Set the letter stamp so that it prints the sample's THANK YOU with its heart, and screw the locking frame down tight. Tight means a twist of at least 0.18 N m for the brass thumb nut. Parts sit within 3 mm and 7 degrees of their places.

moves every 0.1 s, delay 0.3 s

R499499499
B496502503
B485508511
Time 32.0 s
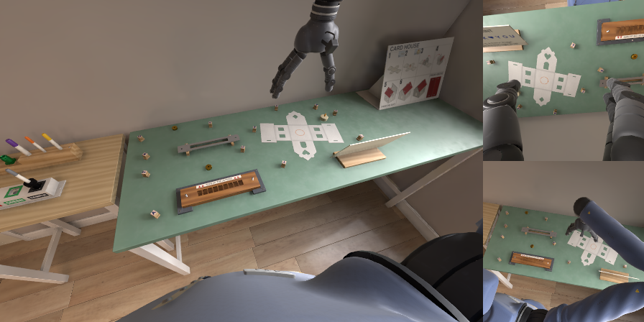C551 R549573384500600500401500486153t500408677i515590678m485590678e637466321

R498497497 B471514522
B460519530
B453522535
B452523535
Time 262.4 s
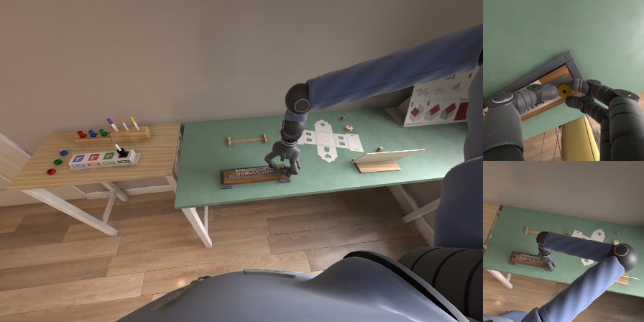C551 R544664369500600500590500457014t500480659i515518660m485514660e639530354

hold
hold
hold
hold
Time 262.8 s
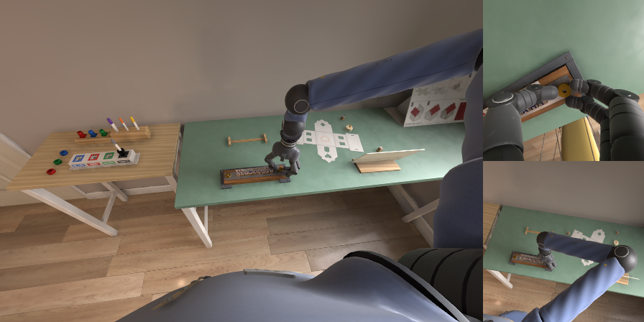C551 R545665369500600500590500457014t500480659i515519660m485514660e640532354

hold
Rm500498499
R499499498t500502499i500498499m500499499
Rt500499500i500501500m500501500
Rt500498500i500502500m500502500
Rt500497500i500503500m500503500
hold
Rm500502500
Rt500501500i500499500m500504500
R499499500500501500500t500504500i500497499m500498500
R499499501500516500500t500507500i500494499m500495500
R499500502500536500500m500495500
R500501501500546499500t500499500i500500499m500495500e503507499
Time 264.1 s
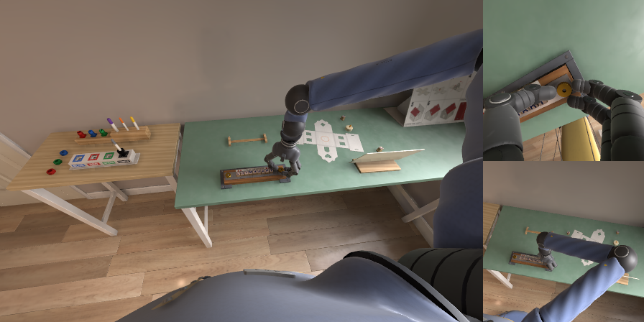C551 R545665369500600500590500457020t500477659i515521661m485518660e640532354

R500501500500548499500t500504497i500495498m500497498
R501501500500548499500t500510494i500491496m500493496e505505498
R501500500501548500500t500515491i500487494m500490494
R501500499501548500500t500512494i500490496m500492496
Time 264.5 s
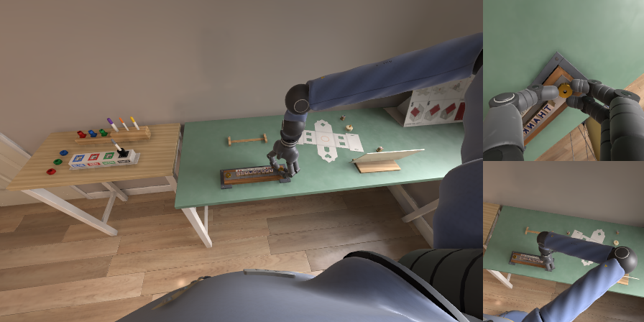C551 R544665370500600500563500422015t500480659i515519660m485515660e641534354

R501500498500548500500t500504498i500496498m500497498e504507497
R500500498500548499500t500499500i500501500m500501500
R500500498500523499500t500497500i500502500m500503500
R499499498500484500500
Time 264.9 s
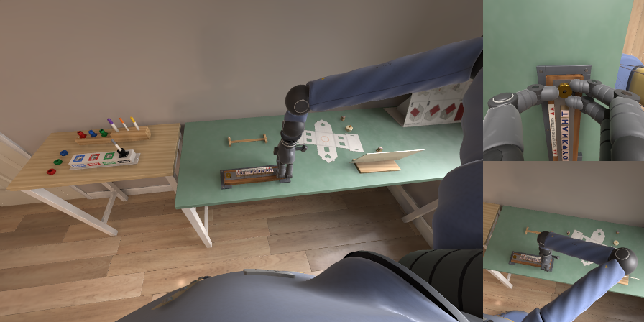C551 R545666370500600500494500400013t500481658i515519660m485514660e642537353

R499499498500460500500i500502500e502497499
R499499498501453500500t500499500i500501500
R498498499501453500500i500499500e499496500
R498499499500454500500
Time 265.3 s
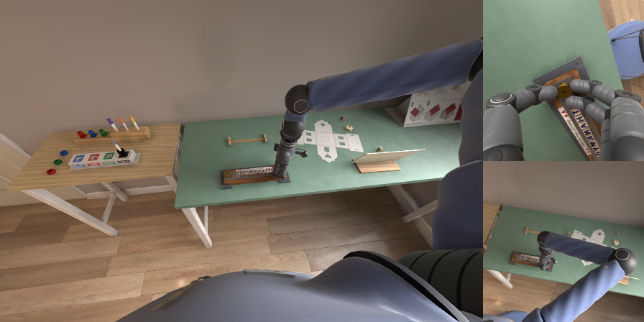C551 R545666370500600500467500406018t500478658i515521660m485516659e642538353

R498499499500454500500e500495500
R498499499500453500500t500501500
R498498499500453500500e499495500
R499498499500454500500m500501501
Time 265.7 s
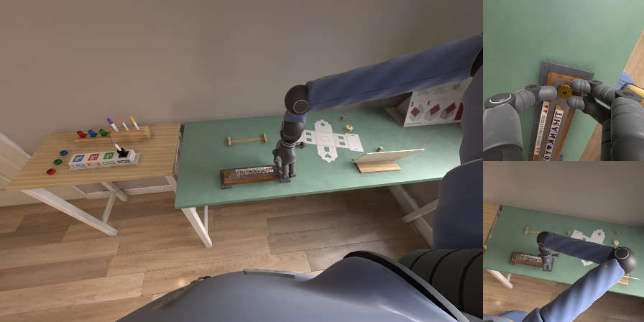C551 R545666370500600500536500407019t500477658i515521660m485517659e641535354

R499498499500479500500t500505501
R499499499500516500500e505503498
R500499499500540500500t500501500
R500499499500547500500t500503497i500495498m500496498e505506497
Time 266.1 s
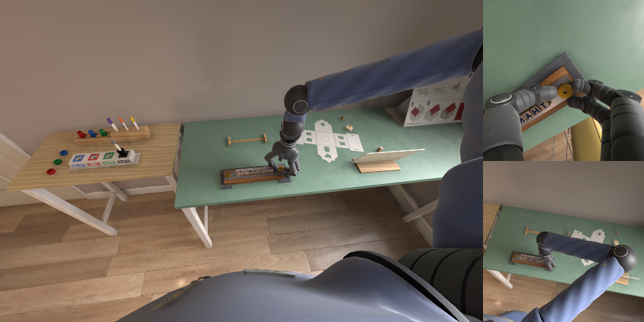C551 R544665370500600500588500453018t500478658i515521660m485517660e640532354

R501499499500547500500t500509494i500491496m500491496
R501498499500546500500t500514491i500488494m500488493
R500498499500546500500t500513492m500491495e505505497
R500498499500546499500t500509495i500493496m500495497
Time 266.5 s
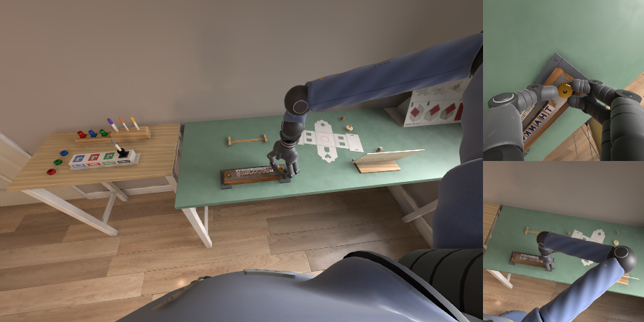C551 R544666370500600500559500419016t500480659i515520660m485517660e640534354

R500498498500547499500t500502499i500498499m500499500
R500498498500546500500t500498501i500501501m500502501e506506496
R500498498500521500500t500497500i500503500m500503500
R499498498501483500500m500503500
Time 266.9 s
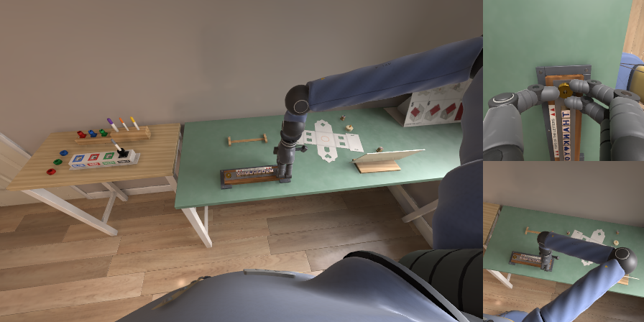C551 R545666370500600500493500400012t500482657i515519659m485513658e641537353

R498498498501460500500e500497500
R498499499500454500500i500499500
R498499499500453500500t500501500e500494500
R498499499500453500500
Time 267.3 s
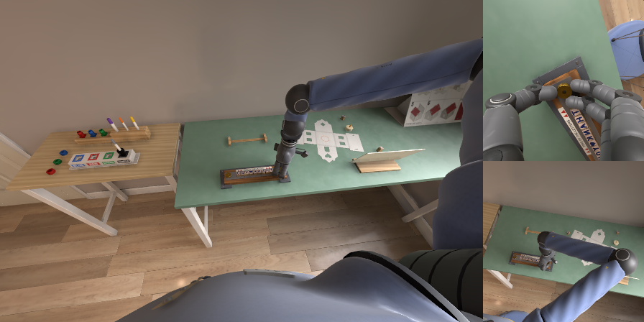C551 R545665370500600500467500406018t500478658i515521659m485515658e642537353

R498498499500454500500m500501500
R499499499500454500500t500501500e499497500
R499499499500454500500
R499498498500454500500i500500501m500501501e501495499
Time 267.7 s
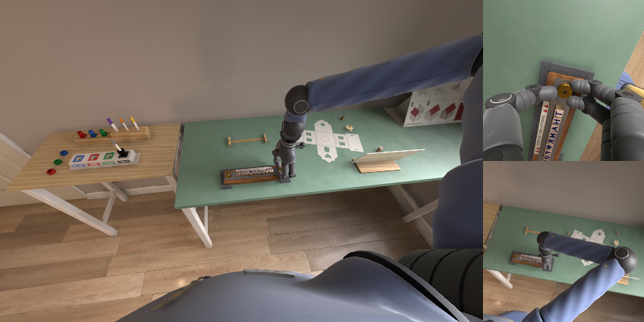C551 R545666370500600500537500407018t500478658i515521660m485516659e641535354

R499498498500478500500t500505500m500502501
R499498499500516500500
R499499500500540500500t500500501m500501501e504506498
R500499499500547500500t500504497i500494497m500496499
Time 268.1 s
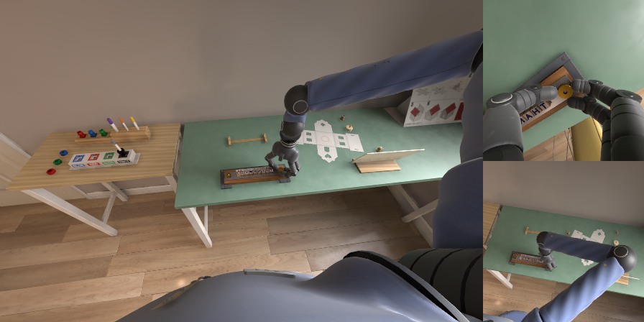C551 R545666369500600500588500453018t500479658i515521660m485517659e640533354

R500499499500547500500t500509494i500489495m500491496
R501499499500546500500t500513491i500487493m500488494e504505497
R500498499500546499500t500513493i500488494m500491496
R500498498500546499500t500510495i500492496m500494497
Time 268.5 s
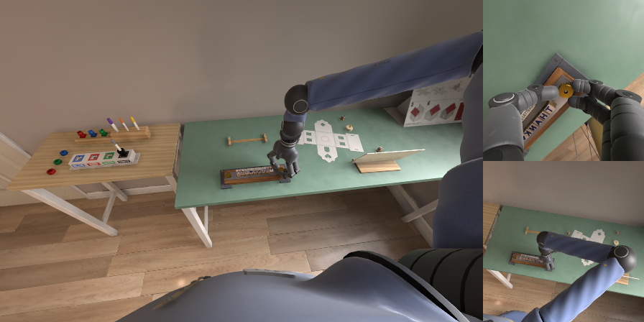C551 R545666370500600500559500420016t500481659i515521661m485518660e641534354

R500498498501547500500t500503499i500498499m500499499
R500498497501546500500t500499500i500501500m500502500e504504497
R500498497500521500500t500498500i500502500m500503500
R499498498500483500500i500502500
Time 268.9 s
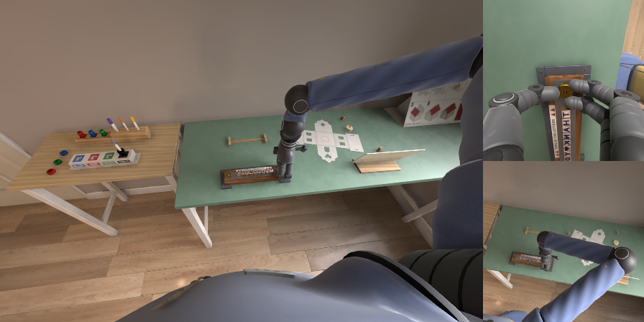C551 R545666370500600500492500400012t500482657i515519659m485513658e642537353

R498499498500460500500
R498499499500454500500t500501499i500499500e498496501
R498499499500453500500i500499500
R498499499501453500500t500502499
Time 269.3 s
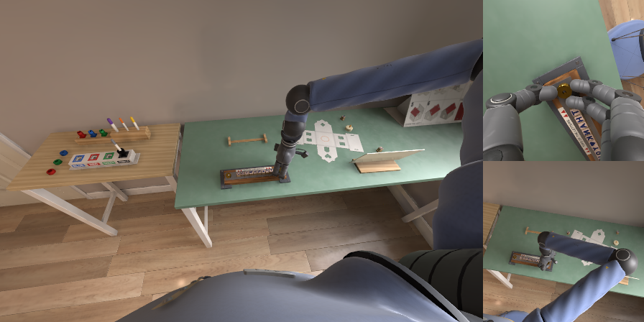C551 R545666370500600500467500406017t500479658i515520660m485516658e642537352

R498499499501453500500e499497500
R498498499500454500500
R499498499500454500500e499494500
R499498499500454500500t500500501i500499500m500503502
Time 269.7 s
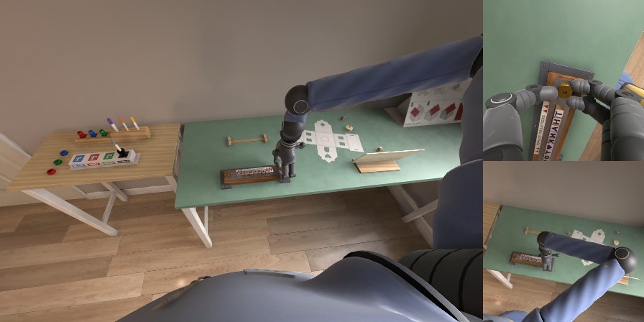C551 R545666370500600500537500407017t500479658i515520660m485516658e641536353

R499499499500478500500t500502500i500498499m500500501
R499499499500516500500t500507497i500493497m500495499
R499499499500540500500t500512494i500489495m500490496e503505498
R500499499500546500500t500509495i500491496m500493497
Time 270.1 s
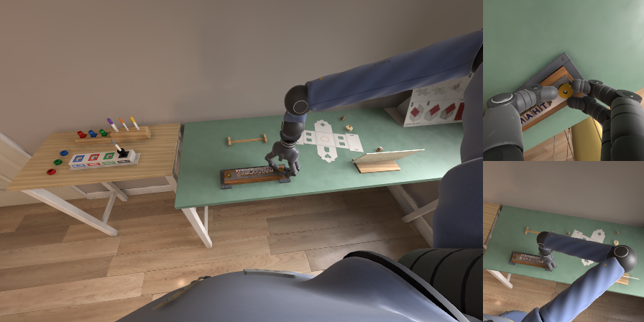C551 R544666370500600500588500453017t500480657i515521660m485517658e640533354

R500498499500547500500t500510495i500491496m500494497
R500498499500546500500t500511494i500490495m500493496e504507497
R500498499500546499500i500489495m500492496
R500498498500547499500t500513493i500488495m500491496e504506498
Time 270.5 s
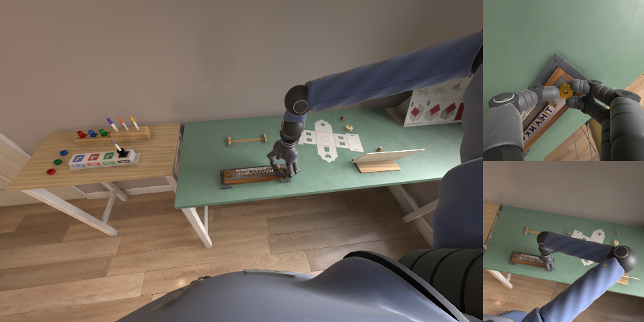C551 R545666370500600500559500420013t500482657i515519659m485515659e641534354

R500498497500547500500
R500498497500542500500e504505497
R499499497500524499500
R499499496500508499500
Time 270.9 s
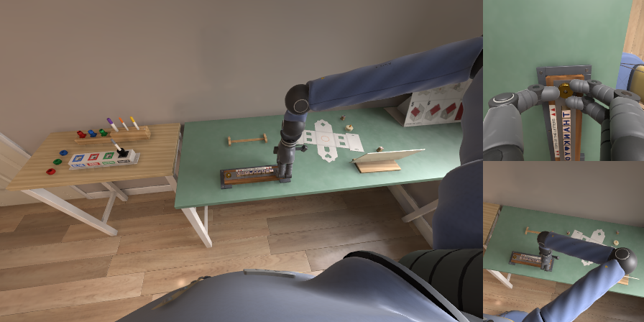C551 R545666370500600500492500400012t500482657i515519659m485514659e642536353

hold
hold
R500499497500504500500t500510495i500492496m500494497
Rt500503499i500497499m500498499
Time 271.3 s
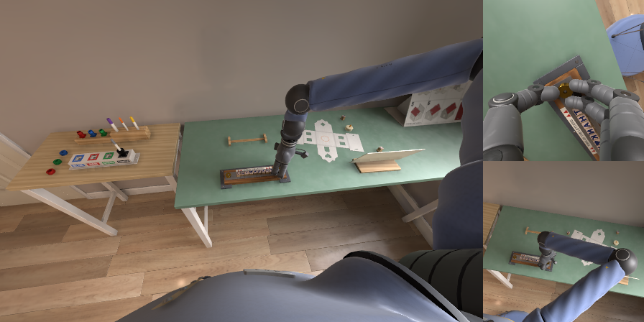C551 R545665370500600500453500411012t500482658i515518660m485514659e642537352

R500499497500486500500t500499500i500501500m500501500
R499499498500465500500t500498500i500502500m500503500e499498500
R499499498500454500500t500498500i500503500
R499499498500452500500e500494500
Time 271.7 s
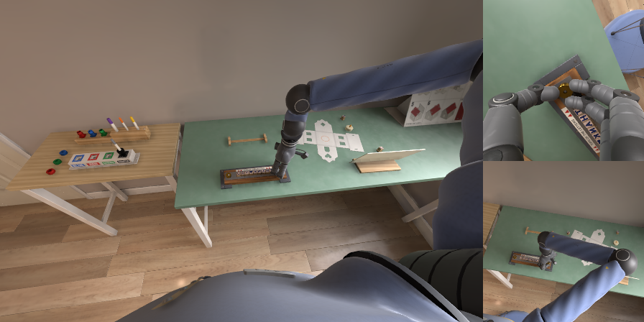C551 R545665370500600500450500414012t500481658i515518660m485514659e643537352

R499499499500452500500i500501500m500501500
R498498499500453500500t500500499i500499500m500501500
R498499499500454500500e500497500
R499499499500454500500
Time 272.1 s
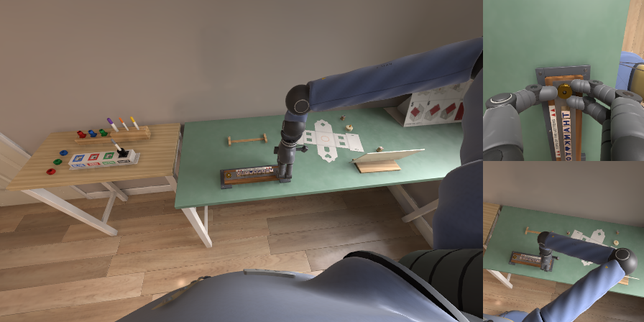C551 R545666370500600500508500400018t500478658i515521660m485517659e642536353

R499498499500454500500e499495500
R499498499500460500500t500504501i500496500m500501501
R499498499500493500500i500495500
R499499499500528500500t500501501i500499500e506505497
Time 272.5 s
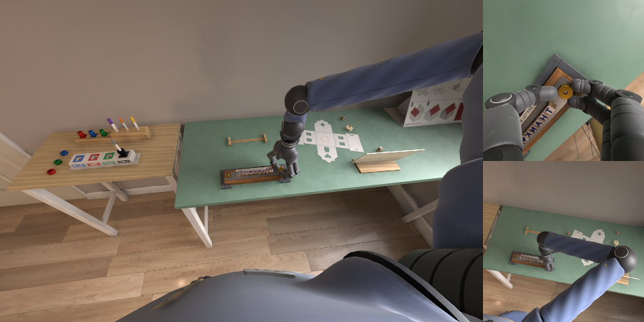C551 R545666370500600500572500430019t500478657i515521660m485518659e640534354

R500499499500544500500t500503498i500496498m500496499
R500499499500547500500t500509494i500492495m500492496e505506497
R500499499500547500500t500514492i500489494m500488494
R500499499501547499500m500491495
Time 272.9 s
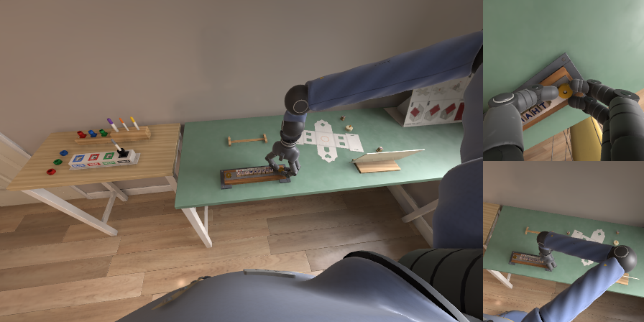C551 R545666370500600500580500440016t500480659i515519661m485518660e640533354

R501498498501546499500t500513493i500488495m500489495e503505498
R501498498500546500500t500507497i500494498m500495498
R500498498500546500500t500500499i500501500m500499500
R500499498500540500500t500498500i500502500m500502500e502506498
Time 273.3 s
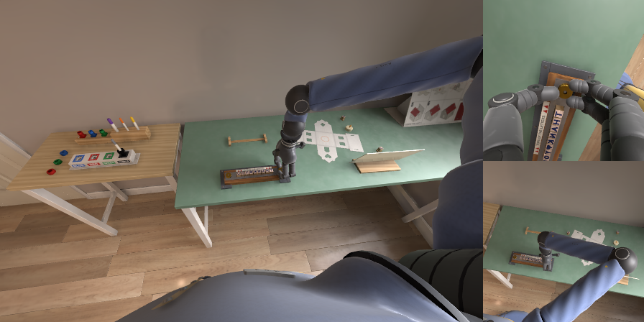C551 R545666370500600500521500402013t500482657i515518659m485516659e641536353

R500499498500507500500
R499498499500472500500m500502500
R498498499500456500500e498495501
R498499499501453500500t500500499
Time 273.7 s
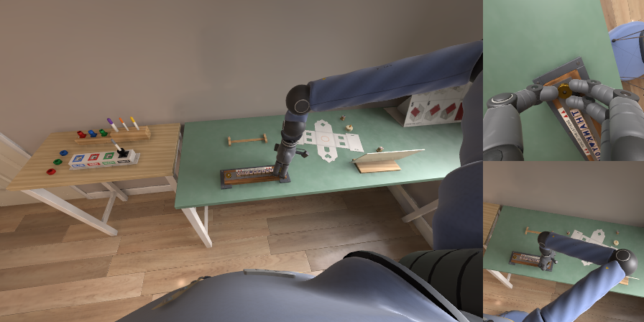C551 R545666370500600500455500411015t500480658i515519660m485516659e643538352

R498499499501454500500
R498499499500454500500e500496500
R498498499500453500500
R498498499500454500500e500495500
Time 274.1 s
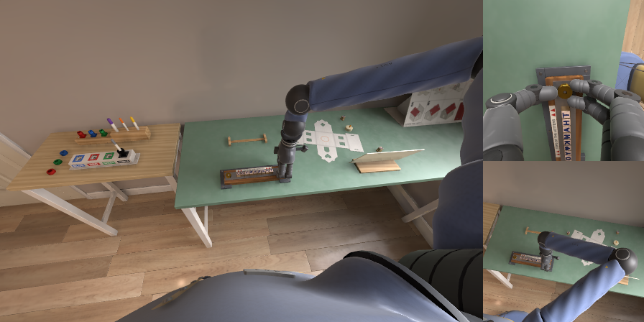C551 R545666370500600500509500400017t500479658i515520660m485518659e642536353

R499499499500454500500t500501500i500500499
R499499499500460500500t500504502i500500499m500501501
R499499499500493500500e501499499
R500498499500528500500t500499501
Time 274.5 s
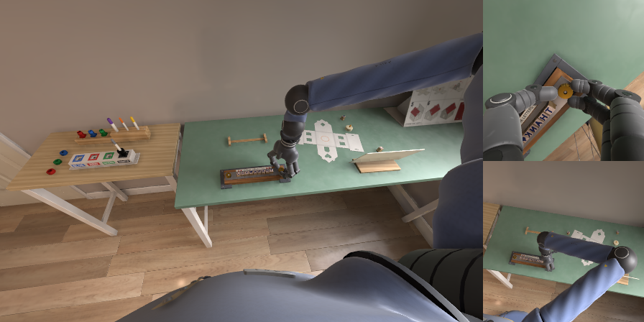C551 R545666370500600500571500430018t500479657i515520660m485518659e640534354

R500499499500543500500t500503497i500496499m500495498
R500499499500547500500t500509494i500491497m500490495e505507497
R500499499500547500500t500514492i500488495m500488494
R500498499500546499500m500491495
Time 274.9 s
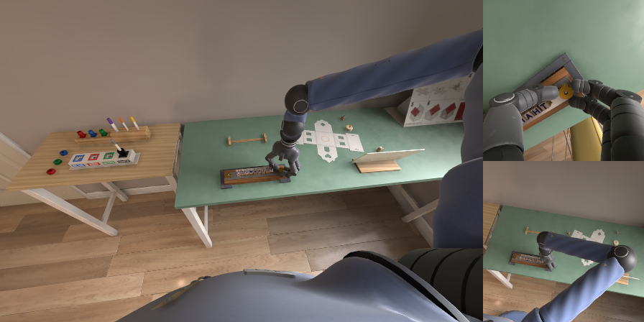C551 R545666370500600500580500440017t500481659i515520659m485519660e640533354

R501498499500546499500t500513493i500489496m500491496e504505498
R500498498500547500500t500507497i500494498m500495498
R500498498500547500500t500499500i500499500m500501500e504505497
R500498498500540500500t500498500i500502500m500502500
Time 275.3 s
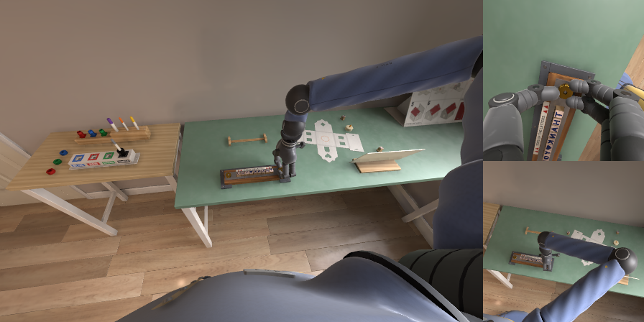C551 R545666370500600500521500402012t500482657i515518659m485515659e642536353

R499498498501507500500m500502500
R499498498501471500500t500500499e501498499
R498499499500456500500
R498499499500453500500
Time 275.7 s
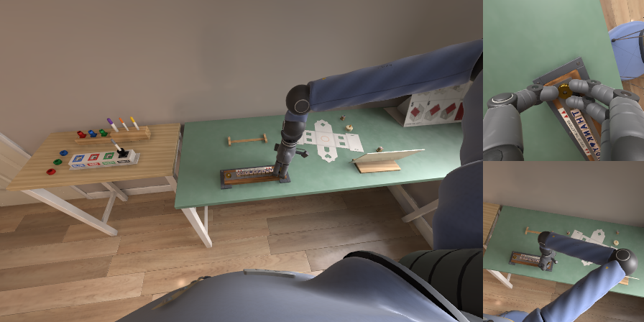C551 R545666370500600500455500411015t500480658i515518660m485516660e643538352

R498499499500453500500e497496501
R498498499500454500500i500499500
R498498499500454500500m500500499e500495500
R499499499500453500500i500499499
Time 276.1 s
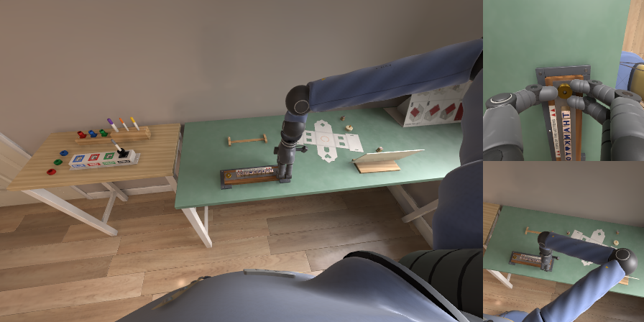C551 R545666370500600500509500400017t500479657i515520659m485517659e642537353

R499499499501453500500i500499499e499496500
R499498499500461500500t500502500
R499498499500494500500t500507498i500494498m500495499
R500499499500528500500t500512494i500490496m500491496e505505497
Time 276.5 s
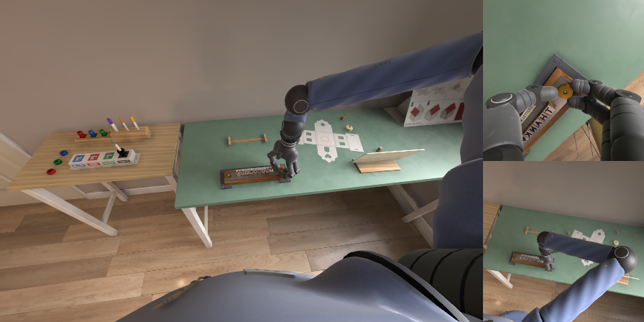C551 R545666370500600500572500431017t500479657i515520660m485517659e640534354

R500499499500544500500i500490496m500490496
R500499499500547500500t500512494i500490495m500490495e505506497
R500499499500546500500i500489495
R500499499500546499500t500513493i500488495m500489495
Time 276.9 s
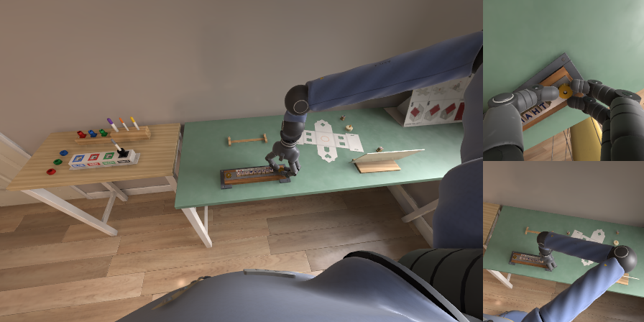C551 R545666370500600500580500440014t500481657i515519659m485516659e640533354

R500499498500547499500e504507498
R500499498501547500500t500507497i500494498m500494498
R500499498501547500500t500500499i500500499m500500499e504506497
R500499498500540500500t500499500i500502500m500502500
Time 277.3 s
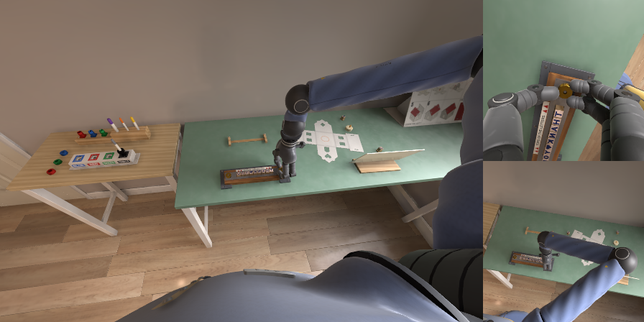C551 R545666370500600500521500402014t500481657i515519660m485516659e641536353

R499500498500506500500t500499500
R499499499500471500500i500502500e499498500
R498499499500456500500i500500499
R498499499501453500500i500499500
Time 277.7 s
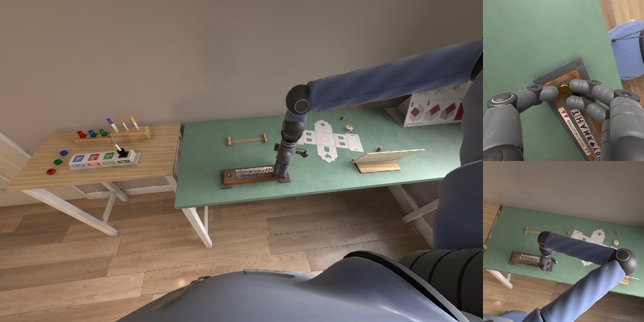C551 R545666370500600500455500411016t500480658i515519659m485517659e643538352

R498499499501453500500i500499500e500495500
R498498499500454500500
R498498499500453500500t500500499
R499499499500453500500t500500499e499496500
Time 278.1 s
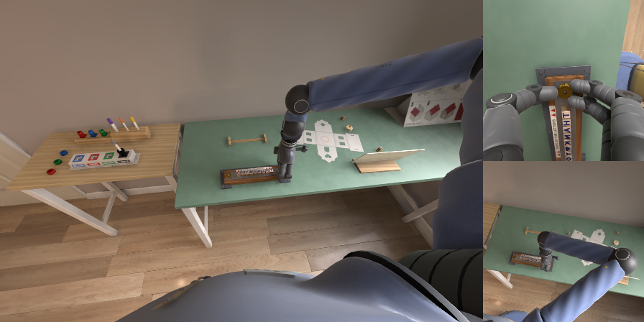C551 R545666370500600500509500400018t500479658i515520659m485518659e642537353

R499499498500454500500
R499498499500460500500t500503501i500500501m500501500
R499498499500493500500t500504502e504500498
R499499499500528500500t500499501
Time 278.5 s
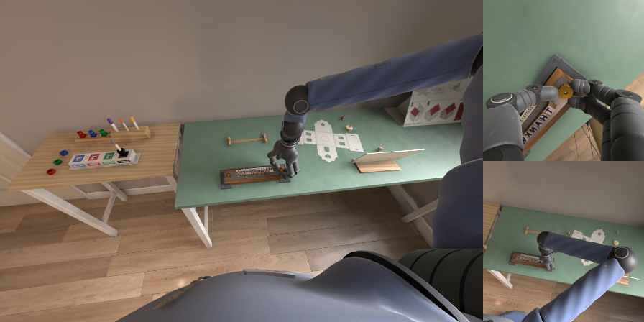C551 R545666370500600500572500430017t500479657i515520660m485518659e640534354

R500499499500544500500t500503498i500496498m500495498e505506497
R501499499500547500500t500509494i500491495m500490496
R500498500500547500500t500514492i500488494m500488495e504507497
R500498499500547499500m500490496
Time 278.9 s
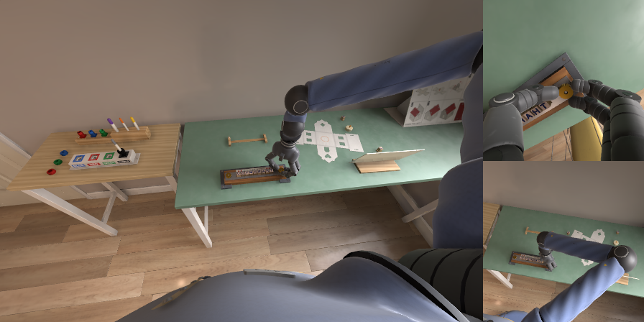C551 R545666370500600500580500440017t500481659i515521661m485519660e640534354

R500498499500546499500t500513493i500489495m500489495e504505498
R500498498501546500500
R500498498501547500500m500489495e504504497
R500498498500537499500
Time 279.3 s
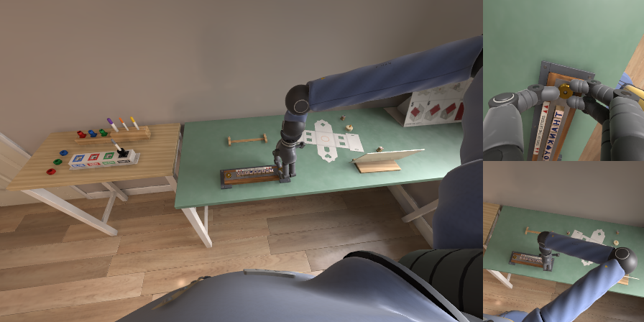C551 R545666370500600500521500402013t500482657i515518660m485516659e641536353

R499499498500517499500
hold
R499498498500500500500
hold
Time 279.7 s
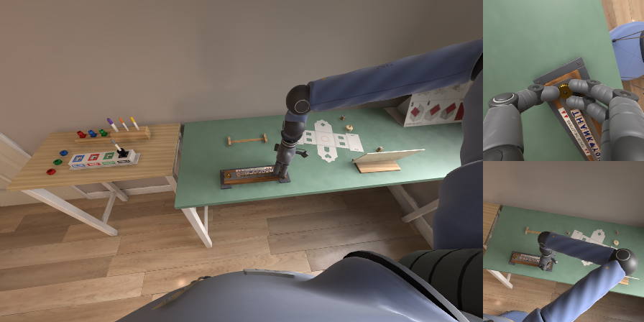C551 R545666370500600500457500410013t500482658i515518660m485516659e642537352

R499499499
hold
hold
hold
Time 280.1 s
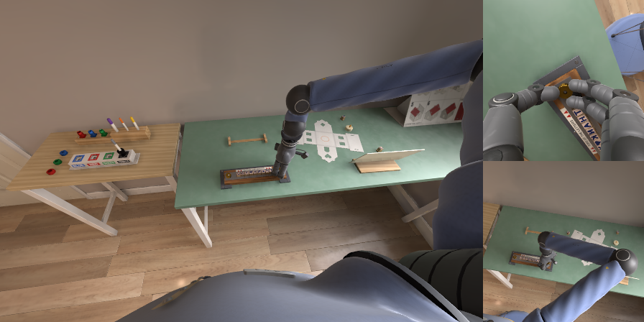C551 R545666370500600500453500411013t500482658i515518660m485516659e643538352

R499499499500500500500
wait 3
R499499498500504499500t500510495i500493497m500493497
R500499498500505499500t500503498i500498499m500498499
R499499498500487500500t500499500i500501500m500501500
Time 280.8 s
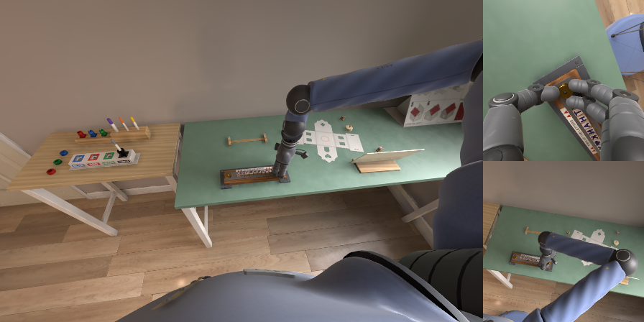C551 R545666370499600500454500411013t500482658i515518660m485516659e643538352

R499499498500465500500t500498500i500502500m500502500e499498500
R499499498500455500500t500498500i500502500m500503500
R498499499501453500500
R498499499501454500500e500496500
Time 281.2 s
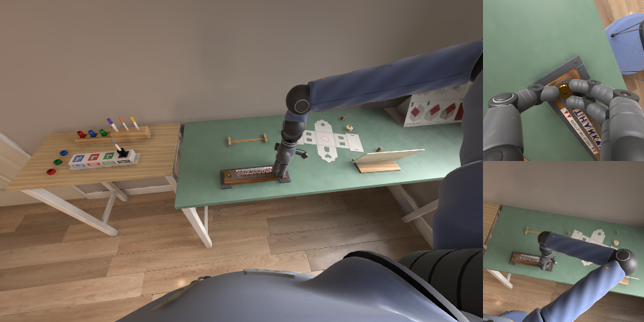C551 R546666370500600500458500409014t500481658i515519660m485516659e643538352

R499498498500454500500
R498498499500453500500e499495500
R498499499500454500500
R499498498500454500500e499496500
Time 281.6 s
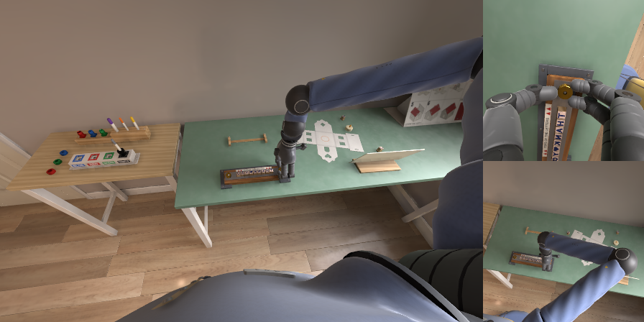C551 R545666370500600500526500403019t500479658i515520660m485519659e641536353

R499498498500460500500t500505501i500495500m500501501
R499499499500493500500t500506501
R500500499500529500500t500500501i500495500e503505498
R501499499500544500500t500502498i500498498m500498499
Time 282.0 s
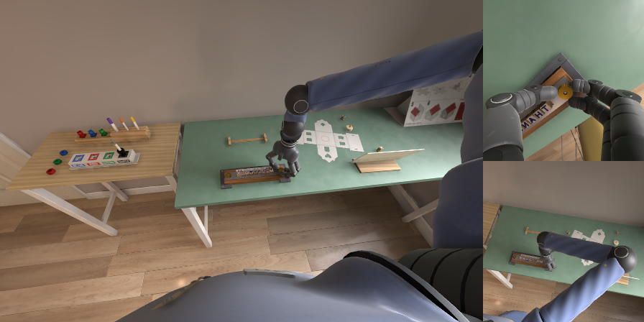C551 R545666370500600500583500444019t500479658i515521660m485519659e640533354

R500499499500547500500t500508495i500494496m500493497
R500499499500548500500t500514492i500491495m500489495e505506497
R500498499500548499500t500514492i500490495m500489495
R499498498500547499500t500514492i500490495m500489495
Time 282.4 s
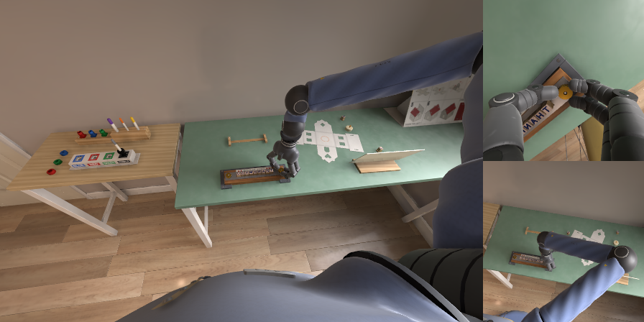C551 R545666370500600500568500427016t500480659i515517660m485520660e641534353

R499498498501547500500t500507497i500495498m500494498e504505497
R500498498501547500500t500499500i500501500m500501500
R500498498500540500500t500498500i500502500m500502500
R499498498500507500500t500498500i500502500m500502500
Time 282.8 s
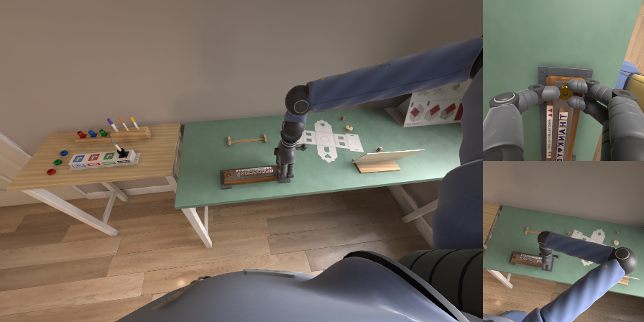C551 R545666370500600500503500400012t500483658i515516659m485518659e642537353

R498498499500472500500e499498500
R498499499500456500500
R498499499500454500500e498494501
R499498499500454500500t500500499
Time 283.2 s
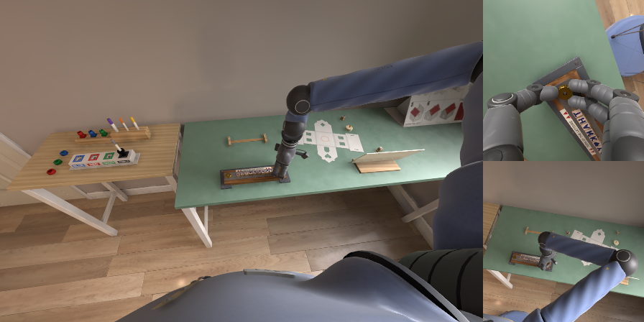C551 R546666370499600500459500409017t500480659i515518660m485520660e643538352

R498498499501453500500
R498499498501453500500e499498500
R499499499500454500500
R499498499500454500500t500501500e499495500
